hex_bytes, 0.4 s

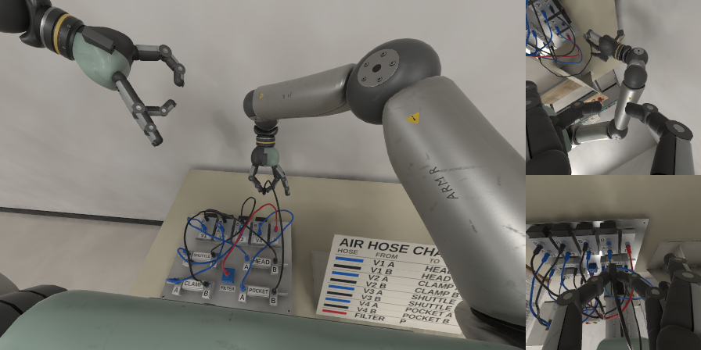R 6 487 358, -2 88 -48, 100 0 -5, 7, tips 0 -13 145, 23 79 145, 0 11 146, -23 78 145. L -166 162 348, 78 61 13, 29 -54 79, 30, tips 0 25 129, 23 -102 129, 0 -23 130, -23 -101 130. Base. Head 6 49. Camera 1553, 0 76 65, 100 0 0

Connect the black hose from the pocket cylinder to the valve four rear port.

8B97B3998800800800FFF800800800800800800800800800800800800800800800800800800C26800800800800800800800800800800800800800800800800800
